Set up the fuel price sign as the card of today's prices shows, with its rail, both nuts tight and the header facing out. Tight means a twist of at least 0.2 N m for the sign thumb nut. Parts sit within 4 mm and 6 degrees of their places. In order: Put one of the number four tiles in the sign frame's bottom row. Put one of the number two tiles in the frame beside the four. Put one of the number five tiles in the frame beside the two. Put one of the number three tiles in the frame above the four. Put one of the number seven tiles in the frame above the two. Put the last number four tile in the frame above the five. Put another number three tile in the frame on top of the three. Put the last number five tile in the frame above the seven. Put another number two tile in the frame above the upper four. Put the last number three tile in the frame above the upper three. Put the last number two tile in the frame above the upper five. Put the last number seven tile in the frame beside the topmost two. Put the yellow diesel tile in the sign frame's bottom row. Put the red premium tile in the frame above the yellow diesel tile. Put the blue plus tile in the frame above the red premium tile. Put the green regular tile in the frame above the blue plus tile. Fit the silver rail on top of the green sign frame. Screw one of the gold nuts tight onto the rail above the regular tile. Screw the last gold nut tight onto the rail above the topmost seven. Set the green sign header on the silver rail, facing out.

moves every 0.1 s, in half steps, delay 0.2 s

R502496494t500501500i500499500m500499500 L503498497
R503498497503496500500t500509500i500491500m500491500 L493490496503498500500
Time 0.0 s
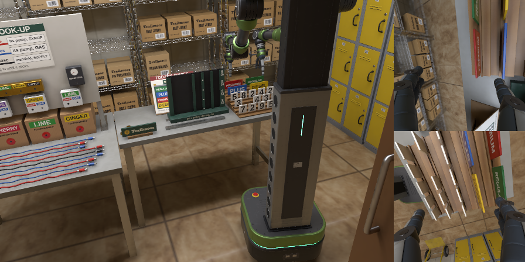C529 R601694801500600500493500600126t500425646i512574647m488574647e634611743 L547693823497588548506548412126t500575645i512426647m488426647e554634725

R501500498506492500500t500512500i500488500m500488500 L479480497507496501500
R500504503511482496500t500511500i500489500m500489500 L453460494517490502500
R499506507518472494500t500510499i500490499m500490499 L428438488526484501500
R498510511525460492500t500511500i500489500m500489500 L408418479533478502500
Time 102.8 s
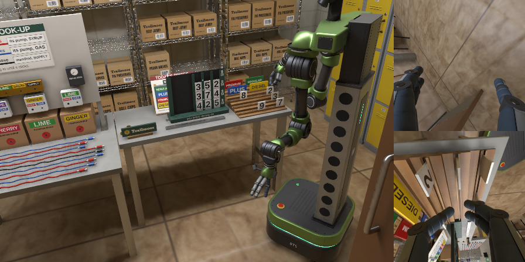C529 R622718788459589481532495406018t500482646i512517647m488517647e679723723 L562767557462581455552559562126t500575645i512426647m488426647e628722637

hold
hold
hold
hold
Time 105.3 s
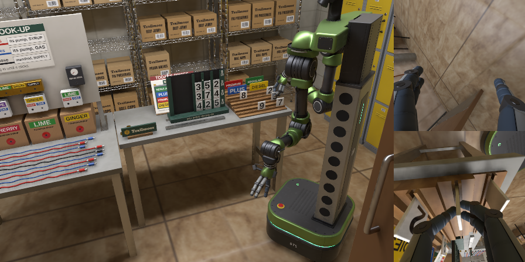C529 R627737788460590483531496405002t500489646i512509647m488509647e685724709 L562767557462581455552559562126t500575645i512426647m488426647e628722637

R497438500
R492404501
R470376501502498504500
R445364503502496507500
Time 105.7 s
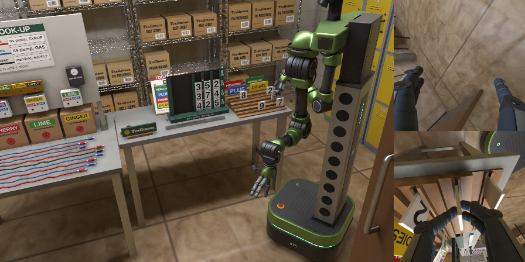C529 R627732788460590483531496405001t500491645i512509647m488509647e684724711 L562767557462581455552559562126t500575645i512426647m488426647e628722637

R416364502502496510500
R395368502504496511500
R382376499504496511500
R376382497505496512500
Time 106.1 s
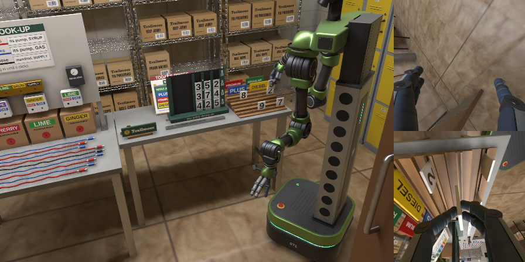C529 R616708789457589484532499405001t500491645i512509647m488509647e674721729 L562767557462581455552559562126t500575645i512426647m488426647e628722637

R372386493504498514500
R370388491504498514500
R370390489502500513500
R369390490504500511500
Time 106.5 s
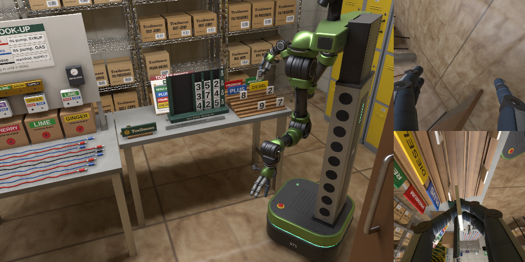C529 R598692788452586485534503406001t500491645i512509647m488509647e662716740 L562767557462581455552559562126t500575645i512426647m488426647e628722637

R369390487505502510500
R369390487
R367392483505504507500
R367394480
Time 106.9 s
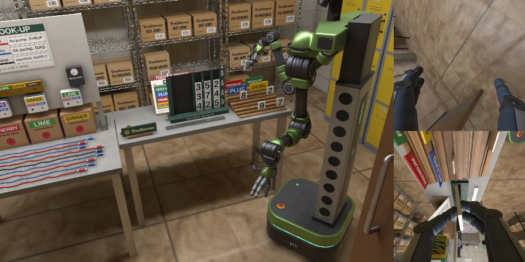C529 R576674786447584487534506406001t500491645i512509647m488509647e645706748 L562767557462581455552559562126t500575645i512426647m488426647e628722637

R363400475502504504500
R359408468500504500500
R354424459500506497500
R350442448498504493500
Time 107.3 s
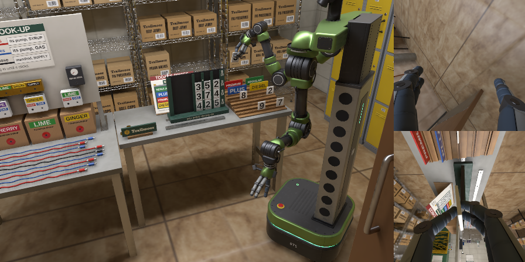C529 R554658783445583488532508406001t500491645i512509647m488509647e626691750 L562767557462581455552559562126t500575645i512426647m488426647e628722637

R349466436497504492500
R350490426495502490500
R355516420494502489500
R360538417495500488500
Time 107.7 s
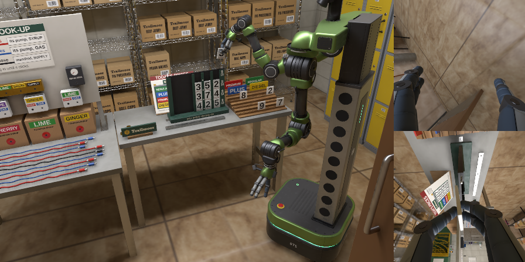C529 R529649774449585488530505405001t500491645i512509647m488509647e610674745 L561768557462581455552559562126t500575645i512426647m488426647e628722637

R366556422495500488500
R374566434495498488500
R392564457496498489500
R415552482
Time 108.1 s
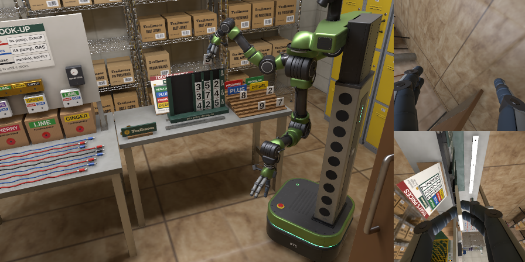C529 R506655761456588485530499405001t500491645i512509647m488509647e601663735 L561768557462581455552559562126t500575645i512426647m488426647e628722637

R445534500
R474518506
hold
hold
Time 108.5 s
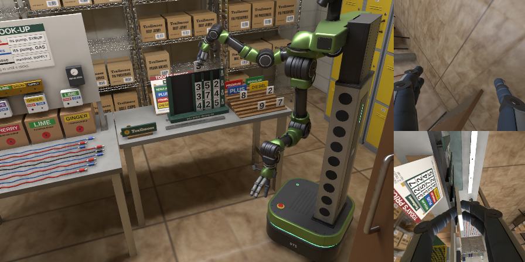C529 R492663757460590484531497405001t500491645i512509647m488509647e596651731 L561768557462581455552559562126t500575645i512426647m488426647e628722637

hold
hold
hold
hold
hold
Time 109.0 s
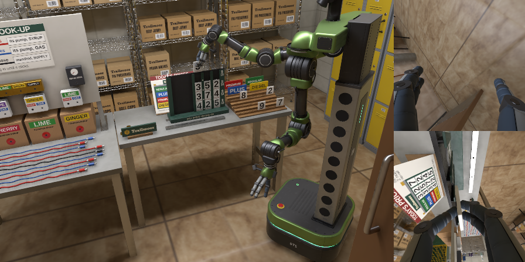C529 R492663757459590484531497405001t500491645i512509647m488509647e596650731 L561768557462581455552559562126t500575645i512426647m488426647e628722637

R507498501
hold
hold
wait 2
R501504508500502497500
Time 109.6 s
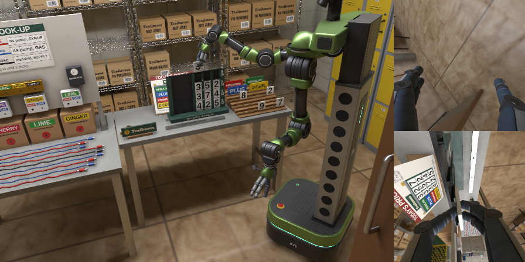C529 R492663757459590484531497405001t500491645i512509647m488509647e596651731 L561768557462581455552559562126t500575645i512426647m488426647e628722637

R497510516501502496500
R496514523
R495516525t500508497m500493497
R497514519
R500514513
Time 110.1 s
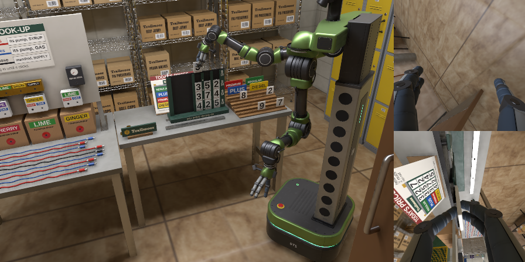C529 R491665759461591485530497405001t500491645i512509647m488509647e596649732 L561768557462581455552559562126t500575645i512426647m488426647e628722637

R503520505
R504526501
R504532498
R504532498
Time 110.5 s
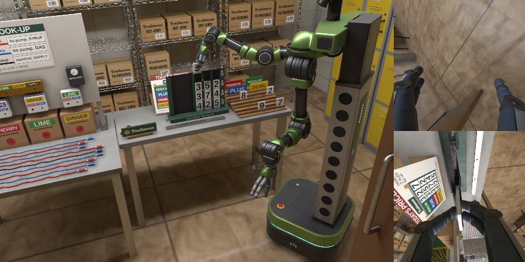C529 R491668762461591485530497405001t500490645i512509647m488509646e596649733 L561768557462581455552559562126t500575645i512426647m488426647e628722637

R504524498
hold
hold
hold
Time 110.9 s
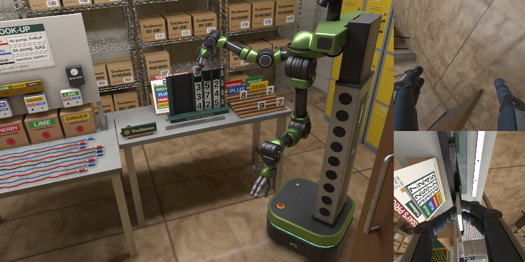C529 R491673761461591485530497405001t500490645i512509647m488509646e597652732 L561768557462581455552559562126t500575645i512426647m488426647e628722637

R503496500t500506498i500494498m500495498
R503494500t500502499i500498499m500498499
R503492500t500499500i500501500m500501500
Rt500498500i500502500m500502500
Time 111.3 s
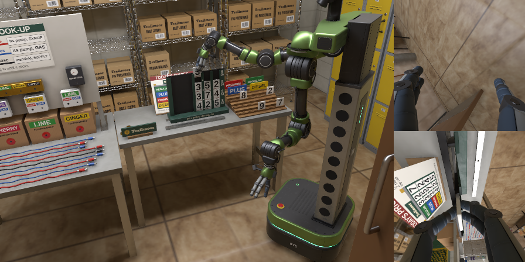C529 R491674761461591485530497405002t500490646i512509647m488509646e597652732 L561768557462581455552559562126t500575645i512426647m488426647e628722637

R504492501t500497500i500503500m500503500
R504490501t500496500i500504500m500504500
R504476501t500494500i500507500m500506500
R508462507i500505500
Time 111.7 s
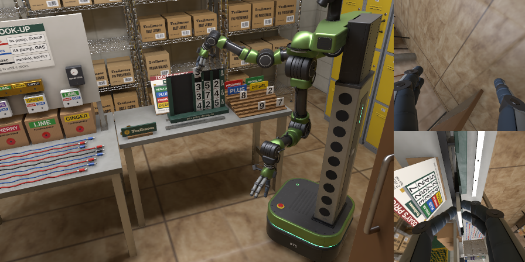C529 R491673761461591485530497405007t500487646i512511647m488512646e596652732 L561768557462581455552559562126t500575645i512426647m488426647e628722637

R525456532497500500500
R547464564
R575488596497498500500
R594510612499498502500
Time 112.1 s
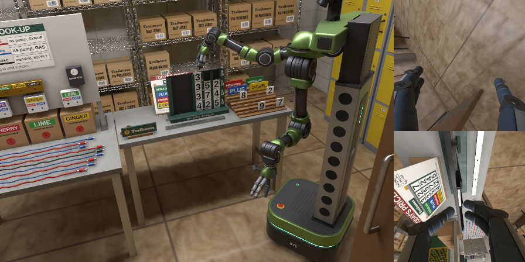C529 R492667764461591484530497405017t500482646i512517647m488517646e596649733 L561768557462581455552559562126t500575645i512426647m488426647e628722637

R609530615497496503500
R619542607499496504500
R629548595
R635554582500496503500
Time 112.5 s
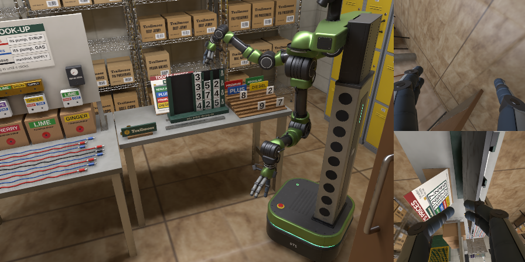C529 R506669781460590483531496405018t500482646i512517647m488517647e602658743 L561768557462581455552559562126t500575645i512426647m488426647e628722637

R641558569500494503500
R645562556499494502500
R648566543499494502500
R650566531497496500500
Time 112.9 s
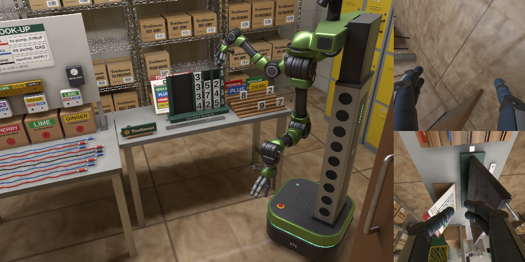C529 R527678795458589482534497406018t500482646i512517647m488517647e614676751 L562768557462581455552559562126t500575645i512426647m488426647e628722637

R652568523497496500500
R652568517497496500500
R653568513497498500500
R652566510
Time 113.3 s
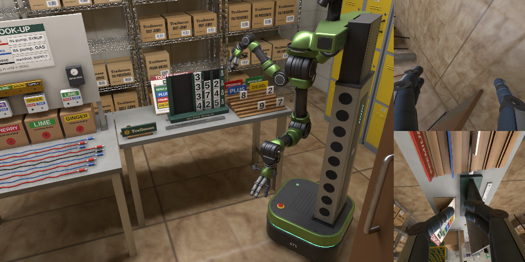C529 R551689801458589480536496407018t500482646i512517647m488517647e630692753 L562767557462581455552559562126t500575645i512426647m488426647e628722637

R654564511497500497500
R654562511
R654560511498502496500
R654560511500504497500
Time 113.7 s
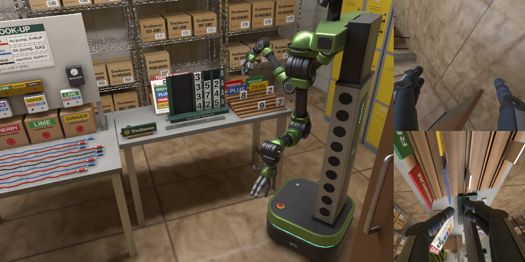C529 R576700803458588479536495407018t500482646i512517647m488517647e646705751 L562767557462581455552559562126t500575645i512426647m488426647e628722637

R654560508501504496500
R654562505501506496500
R643562502503506497500
R626564498503506497500
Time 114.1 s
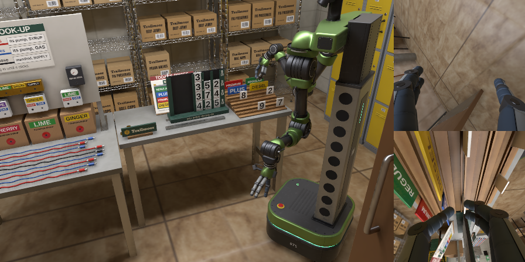C529 R600710806459589480534495406018t500482646i512517647m488517647e662714745 L562767557462581455552559562126t500575645i512426647m488426647e628722637

R593560496
R561554497
R531536498
hold
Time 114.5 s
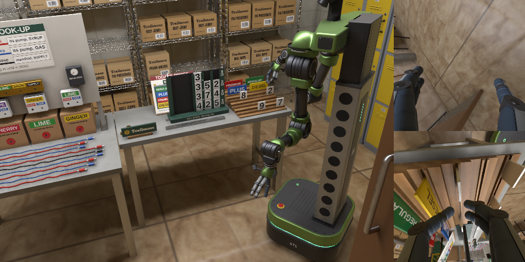C529 R620720806459590482531496405018t500482646i512517647m488517647e674720736 L562767557462581455552559562126t500575645i512426647m488426647e628722637

hold
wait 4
R498498499
hold
hold
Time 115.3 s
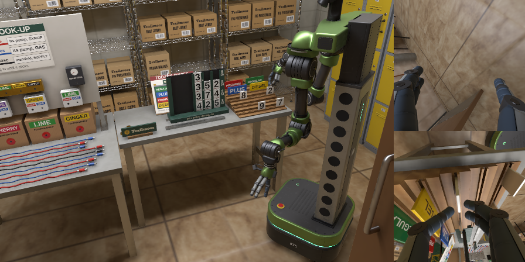C529 R622723806460590482531495405018t500482646i512517647m488517647e676721733 L562767557462581455552559562126t500575645i512426647m488426647e628722637

hold
hold
R501514498500502500500
R501530498
R501548496
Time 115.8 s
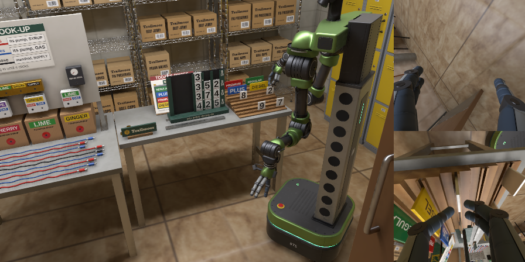C529 R622723806460590482531495405018t500482646i512517647m488517647e676721733 L562767557462581455552559562126t500575645i512426647m488426647e628722637

R501552498t500505499i500494499m500496500
R503544497t500506499m500495500
R501528498t500506500i500494500
R501516498t500504500i500495500m500495500
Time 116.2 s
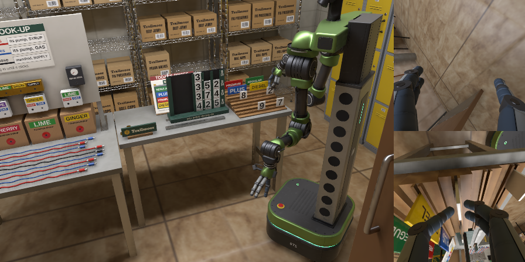C529 R622731806460590482531495405014t500484645i512514647m488516647e677722729 L562767557462581455552559562126t500575645i512426647m488426647e628722637

R501506498t500504500i500495500m500495500
Rt500505500i500494500m500495500
Rt500499500i500499500m500495500
Rt500502499i500498499m500499499
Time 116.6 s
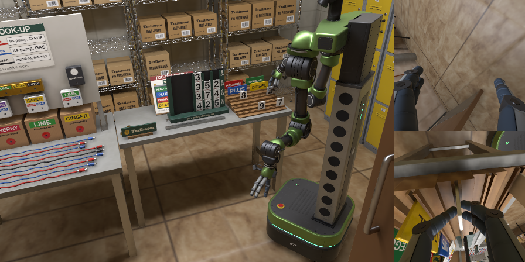C529 R622733806460590482531495405004t500489645i512510647m488511647e678722728 L562767557462581455552559562126t500575645i512426647m488426647e628722637

Rt500505497i500495497m500497498
R501490498t500510496i500493497m500496497
R501470498m500494497
R497440497m500494498
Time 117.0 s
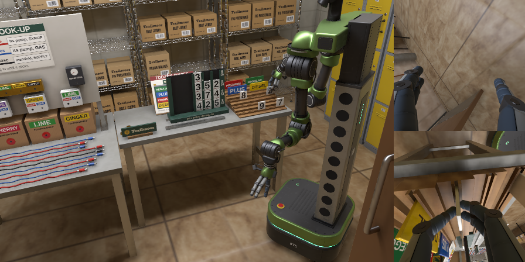C529 R622733806460590483531495405003t500489645i512509647m488509647e678722728 L562767557462581455552559562126t500575645i512426647m488426647e628722637

R489406491502498501500i500493497
R469386478503498505500
R440378462505496512500
R414386444506494518500
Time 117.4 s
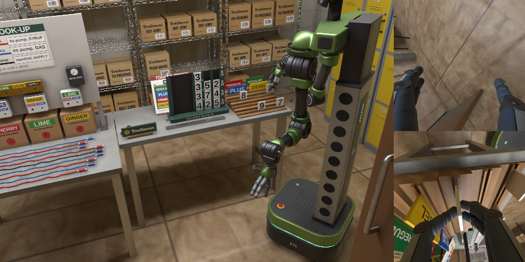C529 R621724806460590483531496405001t500490645i512508647m488509646e675721733 L562767557462581455552559562126t500575645i512426647m488426647e628722637

R394396433506492521500
R384406427506490521500
R379412423504490520500
R378414424503490518500
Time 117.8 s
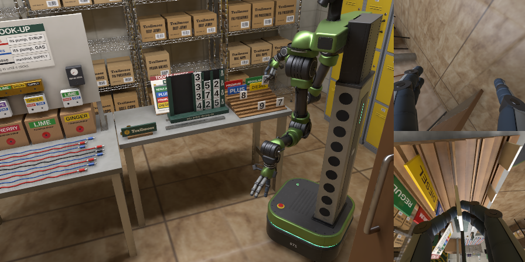C529 R610708799453587485533501406001t500490645i512508647m488509647e671719736 L562767557462581455552559562126t500575645i512426647m488426647e628722637

R377414426501492517500
R374412429
R373412433501496508500
R369412435499498504500
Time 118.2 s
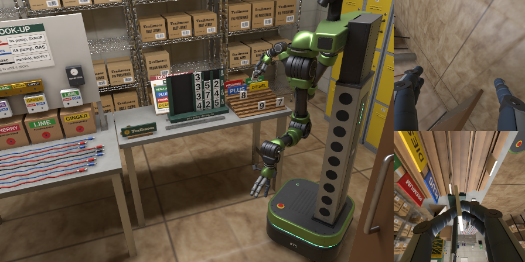C529 R590693786446582484538507408001t500490645i512508647m488509647e661716738 L562767557462581455552559562126t500575645i512426647m488426647e628722637

R368414439499500502500
R364416441497502497500
R362422442495504493500
R358428444494506492500
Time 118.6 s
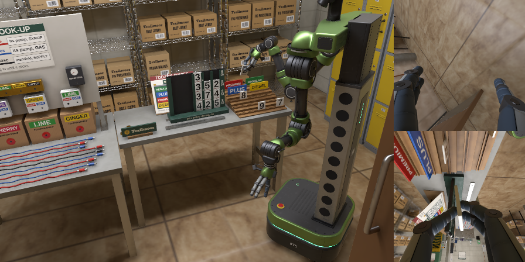C529 R569680775444581483539508408001t500490645i512508647m488509647e644709741 L562767557462581455552559562126t500575645i512426647m488426647e628722637

R354436446494508489500
R349446449495510485500
R345456454497510482500
R346470465499508480500
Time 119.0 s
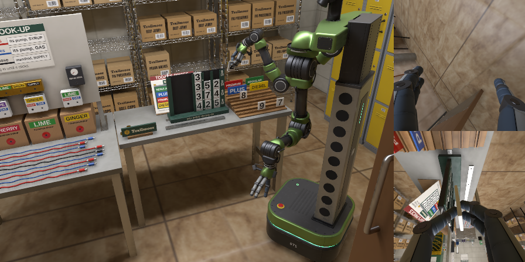C529 R546668766447583482537503407001t500490645i512508647m488509647e624695739 L562768557462581455552559562126t500575645i512426647m488426647e628722637

R351486483500508482500
R372498501502506486500
R405506516502504491500
R441508520
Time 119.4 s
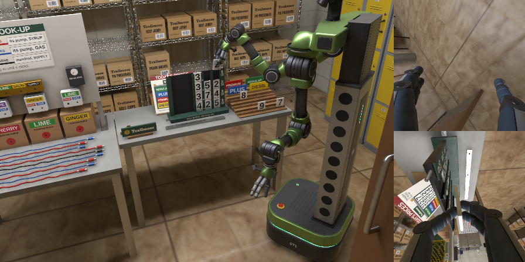C529 R520663759456588482532497405001t500490645i512508647m488509647e607676734 L561768557462581455552559562126t500575645i512426647m488426647e628722637

hold
R492502512
hold
hold
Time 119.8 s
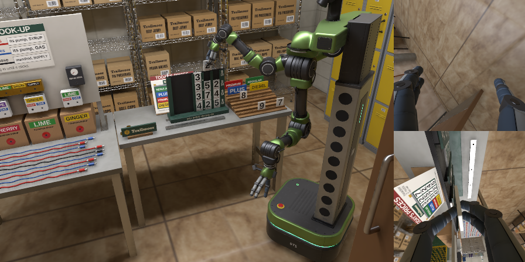C529 R507664761460590484531497405001t500490645i512508647m488509647e601665734 L561768557462581455552559562126t500575645i512426647m488426647e628722637

hold
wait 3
R506498502
hold
hold
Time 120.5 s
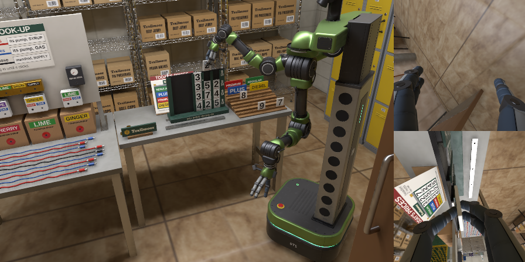C529 R507664762459590484530497405001t500490645i512508647m488509647e601665734 L561768557462581455552559562126t500575645i512426647m488426647e628722637

hold
hold
R501504508498500499500
R498510514
R496514523498502499500
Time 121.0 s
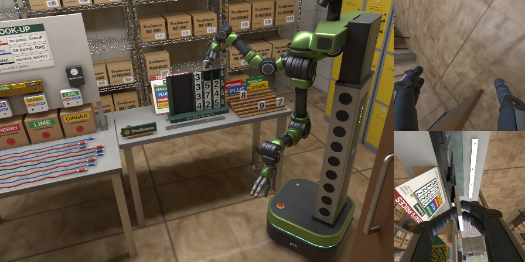C529 R507664762459590484530497405001t500490645i512508647m488509647e601665734 L561768557462581455552559562126t500575645i512426647m488426647e628722637

R496514523
R499514520
R501514511500500500500
R502520504
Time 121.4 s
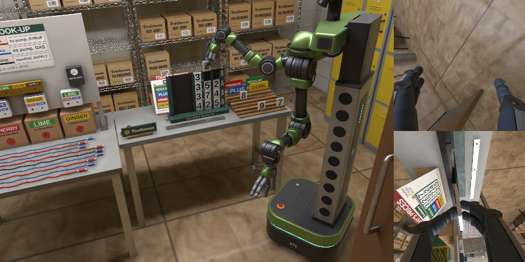C529 R506666765460590484530496405001t500490645i512508647m488509647e601664736 L561768557462581455552559562126t500575645i512426647m488426647e628722637

R503526500
R504532498
R504532498
R504524498
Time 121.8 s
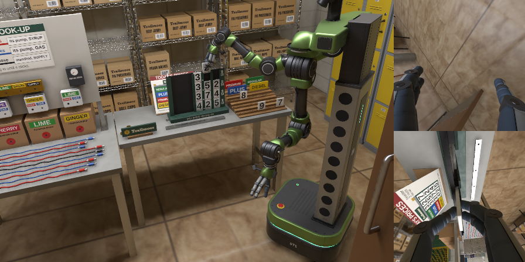C529 R506670766460590484530496405001t500490645i512508647m488509646e602666736 L562768557462581455552559562126t500575645i512426647m488426647e628722637

hold
hold
hold
hold
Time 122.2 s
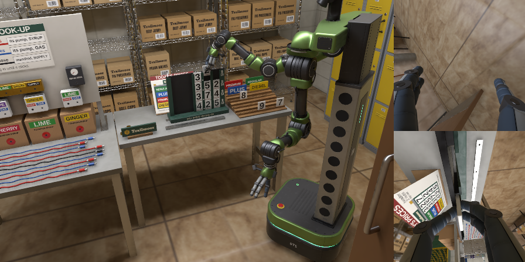C529 R506674766460590484530496405001t500490645i512508647m488509647e603669735 L561768557462581455552559562126t500575645i512426647m488426647e628722637

hold
R504496501t500504499i500496499m500497499
R503492500t500499500i500499500m500499500
Rt500498500i500502500m500502500
R503492500t500497500i500503500m500503500
R503492500t500497500i500504500m500504500
R504488501t500494500i500507500m500506500
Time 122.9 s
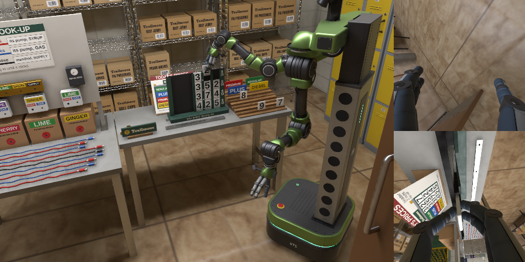C529 R506673766460590484530496405004t500488646i512509647m488510647e603668736 L561768557462581455552559562126t500575645i512426647m488426647e628722637

R504474501t500496500
R508462497500498500500t500497500
R534462476501490496500m500502500
R566478454501482493500
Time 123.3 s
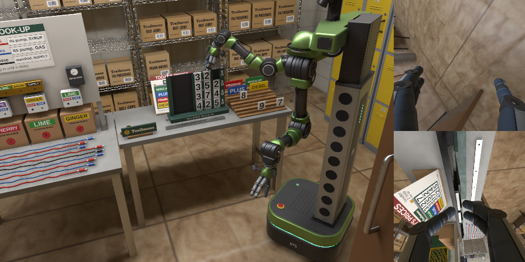C529 R506672766460590484530496405014t500483645i512515647m488515647e603667736 L561768557462581455552559562126t500575645i512426647m488426647e628722637

R600510439502474491500
R623540437501470490500
R638564447498470490500
R645574461495472490500
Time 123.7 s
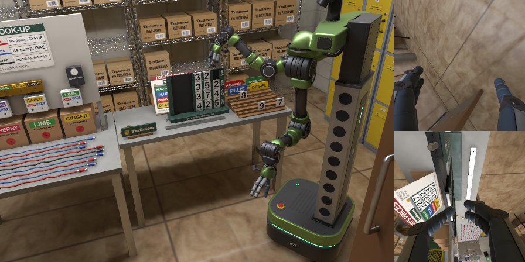C529 R516668759464592481539496408017t500482646i512517647m488517647e606676734 L561768557462581455552559562126t500575645i512426647m488426647e628722637

R647580479492476491500
R650582494491480492500
R648584511490484494500
R649586526488490495500
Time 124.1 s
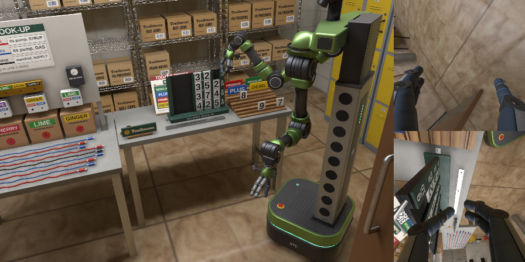C529 R536678753471592476550493414017t500482646i512517647m488517647e616689733 L561768557462581455552559562126t500575645i512426647m488426647e628722637

R646586536488494495500
R645584543489498498500
R644582547490502499500
R644580547493506502500
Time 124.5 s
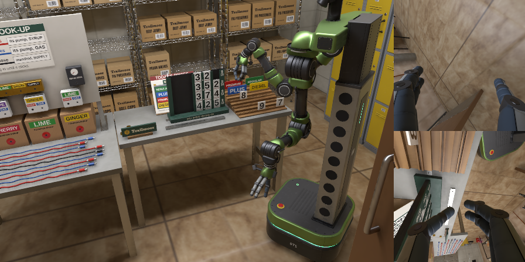C529 R559692757475592469556487418017t500482646i512517647m488517647e633704735 L562768557462581455552559562126t500575645i512426647m488426647e628722637

R647580544495510503500
R648576540499514504500
R650574534500516506500
R652570528505518507500
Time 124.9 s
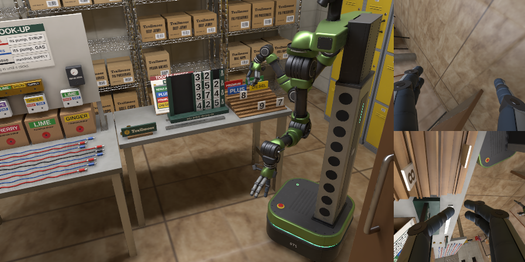C529 R582705765473590465554484417017t500482646i512517647m488517647e653715734 L562767557462581455552559562126t500575645i512426647m488426647e628722637

R655568519508522507500
R655566510510524506500
R649562499512524505500
R634558491511524502500
